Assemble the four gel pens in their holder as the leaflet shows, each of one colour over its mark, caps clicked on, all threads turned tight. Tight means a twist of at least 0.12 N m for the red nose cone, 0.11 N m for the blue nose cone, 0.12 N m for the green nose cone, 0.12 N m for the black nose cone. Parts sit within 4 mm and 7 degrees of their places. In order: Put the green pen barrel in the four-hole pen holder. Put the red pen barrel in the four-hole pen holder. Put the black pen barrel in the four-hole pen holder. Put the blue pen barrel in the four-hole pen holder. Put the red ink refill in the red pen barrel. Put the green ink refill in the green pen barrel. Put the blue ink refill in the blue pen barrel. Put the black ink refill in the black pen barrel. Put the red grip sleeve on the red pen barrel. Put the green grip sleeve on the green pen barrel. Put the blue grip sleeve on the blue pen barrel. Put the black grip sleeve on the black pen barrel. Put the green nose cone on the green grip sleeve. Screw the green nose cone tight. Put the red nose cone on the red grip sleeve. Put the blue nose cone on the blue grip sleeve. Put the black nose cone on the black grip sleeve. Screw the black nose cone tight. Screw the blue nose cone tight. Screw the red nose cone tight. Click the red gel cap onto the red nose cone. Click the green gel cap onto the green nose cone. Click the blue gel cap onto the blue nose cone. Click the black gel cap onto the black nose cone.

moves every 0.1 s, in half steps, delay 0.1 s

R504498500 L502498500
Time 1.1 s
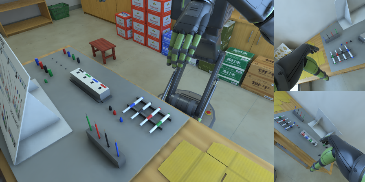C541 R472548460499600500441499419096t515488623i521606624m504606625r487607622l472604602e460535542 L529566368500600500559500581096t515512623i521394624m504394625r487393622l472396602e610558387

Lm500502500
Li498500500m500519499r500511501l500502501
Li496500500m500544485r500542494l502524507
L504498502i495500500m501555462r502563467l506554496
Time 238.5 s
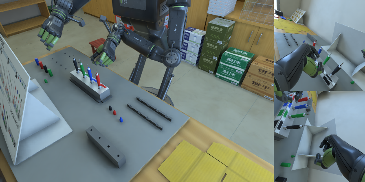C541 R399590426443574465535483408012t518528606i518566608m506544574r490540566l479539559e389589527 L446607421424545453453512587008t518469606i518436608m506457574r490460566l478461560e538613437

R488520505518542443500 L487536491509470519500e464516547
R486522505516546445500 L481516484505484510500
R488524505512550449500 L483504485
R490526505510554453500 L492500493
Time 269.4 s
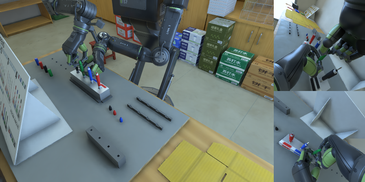C541 R435604413503600503433504426001t516535606i518557608m507545563r490543556l478542551e399561487 L435614412429538441436500577000t518464606i520444608m506454562r490457556l478458550e525616448

hold
R500496502500490502500i499503500m500500501r500500501l500500501 Lt503493496i500509495
R500498500500448500500t501501501i500502500m500499505r500498504l501498503 Lt502496498i499506497
R500498500498410496500m500500506r500499503l501498505 Li500505497
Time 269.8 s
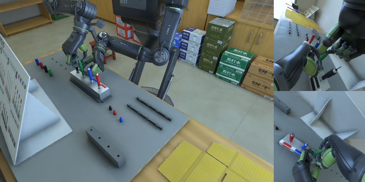C541 R435604413502600503435504424007t516531606i518561608m507545563r490543556l478542551e398561487 L435614413429538441436500577000t518465607i520444608m506454562r490457556l478458550e525616449

R500498502496394496500m500500506r500499506l500499503 Lt501494497i501506496
R500498502496392496500m500500505r500499505l500500502e462486549 Lt502492496i502508495
R500498500496400496500r500499504l500500502 Lt502491495i502510494
R500494498496408496500 Lt502490495
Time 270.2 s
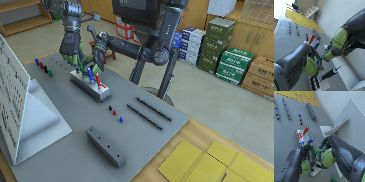C541 R435604413501600504501504400007t517532607i518563608m507544571r490541563l478540556e390560497 L435614413429538441436500577001t518465606i519444608m506454562r490457556l478458550e525616449

R502496498496412496500m500500501r500500501l500500502 Lt502489494i502512492
R502498500496412496500l501500501
R504498500498412496500 Lt502490495i502511493
R504498500498406496500l501499501 Lt501494497i500508495
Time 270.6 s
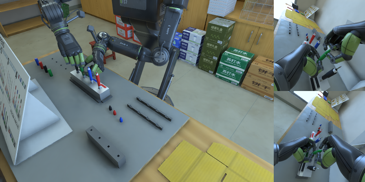C541 R435604413501600503562501422007t517531607i518563608m507544573r490540565l478540558e390561498 L435614413429539441436500577001t519465606i520444608m506454562r490457556l478458550e525616449

R506498500496398496500i500498500m500500502r500500501l500499502
R506498500496392496500i500495500e571484419 Lt501492496i501509494
R504498502496388498500r500500501 Lt502490495i502510494
R504496502498418498500i500495500 Lt502489494i502511493
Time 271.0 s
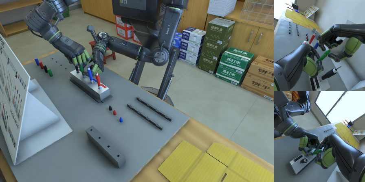C541 R435604413503600503599498484005t517532607i518561608m507544574r490540566l478539559e401562485 L435614413429538441436500577001t518465606i519444608m506454562r490457556l478458550e525616449

R504496504500464500500i500495500 Lt502491496i502509495
Ri501495500 Lt501495498i500506497
Ri500497500 Lt500496498
R500498502502528502500t500503498i500498498m500500499l501500499 Li500505497
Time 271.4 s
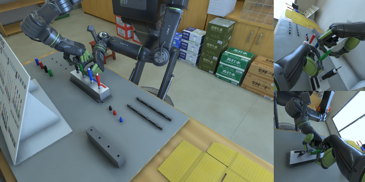C541 R436604413503600502598497520003t517532607i519555608m507544574r490540566l478539560e410559476 L435614413429538441437500577001t519465606i520444608m506454562r490457556l478458550e525616449

R500500500502568504500t501507497i501495496m500500497r500500497l501501498 Lt501494497i501506496
R496500502502592504500t501509496i502493495l501500497e422516572 Lt501493497i501507496
R496498504502598502500t502509496i502492495m500500497r500500497l501500497
R498496502502598502500t502509496i502490495m500500497r500500497l501500497 Lt502493497
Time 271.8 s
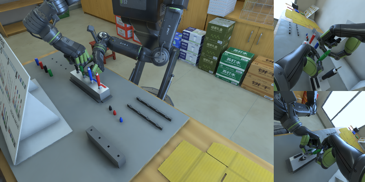C541 R435604413501600503598499480001t517534606i519555608m507544572r490540564l479539558e400561485 L435614413429538441437500577001t518465606i519444608m506454562r490457556l478458550e525616449

R502496502500594502500m500500497r500500497 Lt503491497i502508495
R502498502500592504500m500500497r500500497l500500498 Lt502490496i502510494
R502498502502588502500m500500497r500501497l500500498 Lt502489495i502511493
R502498502502586502500e489490515 Lt502489494
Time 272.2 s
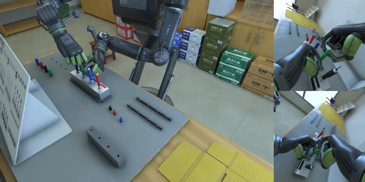C541 R435604413501600503569501427000t517534606i523555609m507544569r490540561l479539555e390560498 L435614413429539441436500577001t518465606i519444608m506454562r490457556l478458550e525616449

R502498502502588502500t503509495i497490493m500500497r500501498l500501498 Li502512492
R504498502502590504500 Lt502489495
R504498502502592504500m500500497r500501498
R504498502500596504500
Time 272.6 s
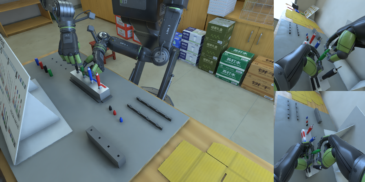C541 R434604413502600504503504400000t516534607i524555609m507544565r490541558l479540552e389558498 L435614413429538441436500577000t518464606i519444608m506454562r490457556l478458550e525616449

R504498502502598506500t504509495m500501499l500501499
R506498502502590506500t503507497
R504498500500554504500t501502499i499498499l500500501
R504498500500520502500t500499500i501501500m500499501l500499501
